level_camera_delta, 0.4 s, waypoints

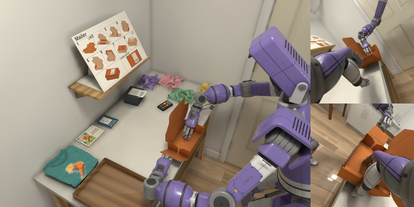R 233 1074 1021, 3 100 7, -52 7 -85, 96, tips 15 -8 123, 21 106 124, 4 107 125, -13 107 122. L 68 1024 724, 18 84 52, -28 55 -79, 53, tips 15 -13 124, 21 -80 125, 4 -81 125, -12 -81 122. Base. Camera 1875, 0 64 77, 100 -1 0

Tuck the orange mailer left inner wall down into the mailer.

R501505500502500498500t500500500i500499500m500502501r500500500 L502523503511500496499t500501500i500500500m500500500r500500500 B500500500
